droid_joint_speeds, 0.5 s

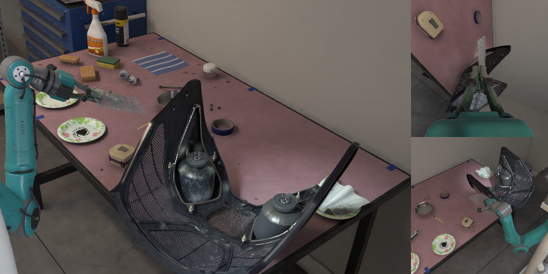R joints -47 26 137 -52 -111 107, 763 240 323, 84 -18 -51, 49 -13 86, 0. Camera 173 -936 1035, 55 63 -55, 77 -63 4

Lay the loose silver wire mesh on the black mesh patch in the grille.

[0.44, 0.24, 0.13, 0.38, -0.01, -0.39, 1.00]
